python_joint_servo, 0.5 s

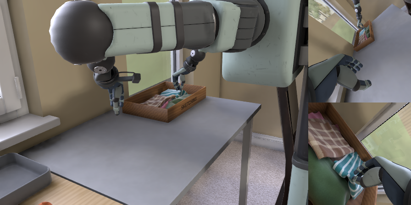R joints 107 31 -13 76 -23 5 -27, 560 -439 806, 0 -1 -100, 100 0 0, 4, tips 13 31 104, 18 48 105, 3 47 105, -11 48 102. L joints 99 74 73 129 40 0 -94, 408 183 933, 5 -8 -100, -54 84 -9, 40, tips 12 -13 104, 18 -66 105, 3 -65 106, -10 -66 102. Torso joints 744. Base. Camera -142 781 1223, 54 -77 -33, -83 -56 -4
right.servo_j([1.872, 0.536, -0.235, 1.330, -0.395, 0.079, -0.473])
right.gripper.move(0.004)
right.move_thumb(0.013, 0.031, 0.104)
right.move_index(0.018, 0.048, 0.105)
right.move_middle(0.003, 0.047, 0.105)
right.move_ring(-0.011, 0.048, 0.102)
left.servo_j([1.729, 1.289, 1.278, 2.244, 0.695, -0.001, -1.649])
left.gripper.move(0.040)
left.move_thumb(0.012, -0.013, 0.104)
left.move_index(0.018, -0.066, 0.105)
left.move_middle(0.003, -0.065, 0.106)
left.move_ring(-0.010, -0.066, 0.102)
torso.move(0.744)
base.move(0.000, 0.000, 0.000)

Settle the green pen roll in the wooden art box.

right.servo_j([1.835, 0.543, -0.225, 1.316, -0.404, 0.098, -0.478])
right.move_thumb(0.013, 0.031, 0.105)
left.move_thumb(0.012, -0.013, 0.105)
left.move_ring(-0.010, -0.067, 0.102)
